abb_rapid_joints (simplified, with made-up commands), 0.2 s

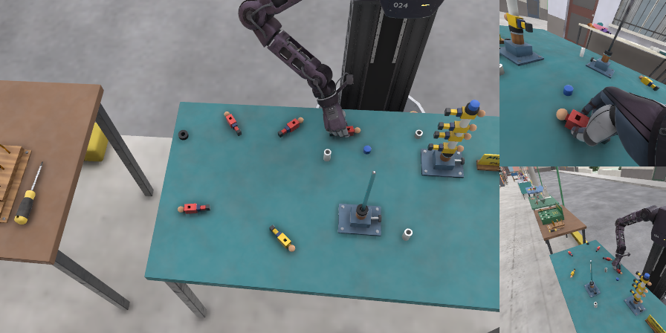R joints -5 60 -52 120 -2 -31 80, 297 -144 19, -4 38 -92, 99 11 0, 7, tips 13 25 104, 13 53 105, 5 36 60, -8 34 53, -18 33 48. Torso joints 686. Base. Camera 1122 -274 1394, -45 -11 -89, -7 99 -8
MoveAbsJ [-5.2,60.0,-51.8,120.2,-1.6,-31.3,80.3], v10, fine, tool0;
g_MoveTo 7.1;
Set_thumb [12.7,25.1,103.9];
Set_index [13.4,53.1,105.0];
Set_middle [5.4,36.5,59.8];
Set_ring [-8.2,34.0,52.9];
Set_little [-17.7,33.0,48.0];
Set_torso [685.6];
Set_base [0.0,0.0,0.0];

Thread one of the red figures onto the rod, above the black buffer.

MoveAbsJ [-1.9,63.6,-53.1,125.2,1.4,-34.4,81.2], v150, fine, tool0;
g_MoveTo 0.0;
Set_thumb [14.7,43.4,97.4];
Set_index [16.0,35.6,98.2];
Set_middle [5.3,36.5,57.6];
Set_ring [-8.2,34.0,51.0];
Set_little [-16.9,33.0,46.2];
